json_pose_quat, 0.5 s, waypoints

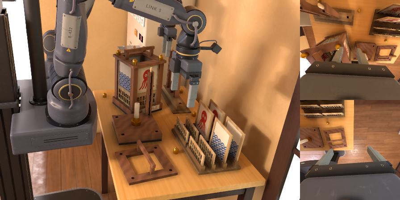R 381 -386 364, 0 0 -100, 0 -100 0, 110. L 536 130 326, 0 0 -100, -7 -100 0, 44. Base. Camera -10 -1144 756, 32 84 -44, 94 -32 6
{"right": {"position": [0.381, -0.386, 0.364], "rotation": [0.001, -1.000, 0.000, 0.001], "gripper": 0.110}, "left": {"position": [0.536, 0.130, 0.326], "rotation": [0.000, 0.999, -0.035, -0.002], "gripper": 0.044}, "base": [0.000, 0.000, 0.000]}

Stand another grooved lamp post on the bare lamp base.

{"right": {"position": [0.380, -0.386, 0.364], "rotation": [0.000, -1.000, 0.000, 0.001]}, "left": {"position": [0.656, 0.217, 0.305], "rotation": [-0.001, 0.999, -0.045, -0.001]}}
